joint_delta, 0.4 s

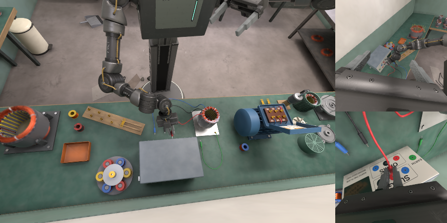R joints 40 19 -49 93 -59 -59 123, 591 -83 118, 53 22 -82, 9 95 31, 11. L joints 116 46 -56 142 -64 7 -51, 390 85 624, 43 -75 -50, -90 -33 -29, 110. Torso joints 820. Base. Camera 807 -224 946, -38 16 -91, 19 98 9

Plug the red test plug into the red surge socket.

R507500497480519513479489
